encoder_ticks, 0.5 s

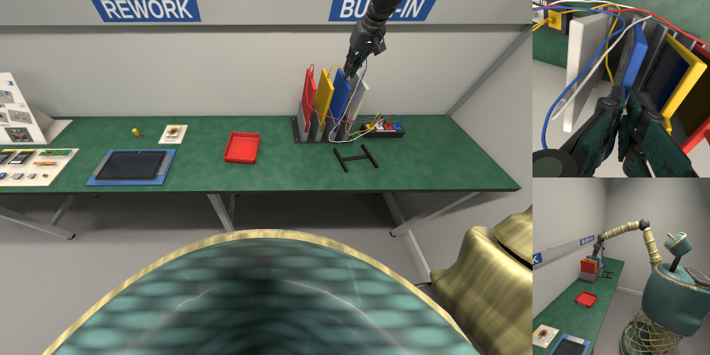R joints 151 15 4 94 -20 -42 7, 839 -317 303, 29 0 -96, -1 100 0, 6. Torso joints 550. Base. Camera 123 -1 609, 58 0 -81, 0 -100 0
3770,2215,2096,3114,1824,1570,2123,6,550,0,0,2048

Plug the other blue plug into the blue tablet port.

3769,2215,2095,3117,1824,1573,2123,0,550,0,0,2048
